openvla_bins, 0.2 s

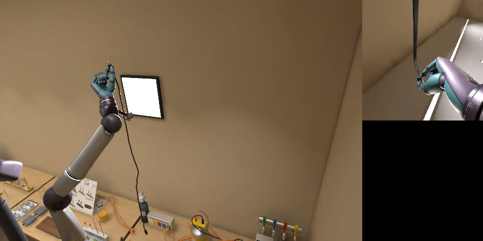R -290 -211 921, 25 -97 -3, -77 -22 60, 2, tips 14 35 125, 16 59 126, 7 45 63, -10 44 55, -22 42 50. Base. Camera 2353, -8 -90 -44

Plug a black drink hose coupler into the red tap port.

126 129 122 130 128 127 0 128 128 128 128 128 128 128 128 128 128 128 128 128 128 128 128 128 128
